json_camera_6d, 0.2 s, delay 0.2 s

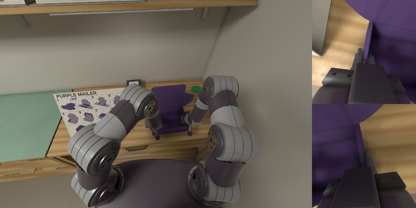R 198 104 854, -4 12 99, 99 -15 5, 15. L -32 127 831, -12 12 98, 99 -8 13, 15. Base. Head 0 52. Camera 764, 0 -62 -79
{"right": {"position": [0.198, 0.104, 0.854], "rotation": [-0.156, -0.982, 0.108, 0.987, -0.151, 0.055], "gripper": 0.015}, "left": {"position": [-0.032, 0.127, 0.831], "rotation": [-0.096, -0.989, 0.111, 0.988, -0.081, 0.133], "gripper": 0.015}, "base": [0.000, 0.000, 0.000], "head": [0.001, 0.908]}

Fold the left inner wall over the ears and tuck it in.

{"right": {"position": [0.199, 0.108, 0.859], "rotation": [-0.166, -0.982, 0.093, 0.986, -0.162, 0.044], "gripper": 0.010}, "left": {"position": [-0.034, 0.135, 0.842], "rotation": [-0.094, -0.990, 0.108, 0.985, -0.077, 0.152], "gripper": 0.010}, "base": [0.000, 0.000, 0.000], "head": [0.001, 0.908]}
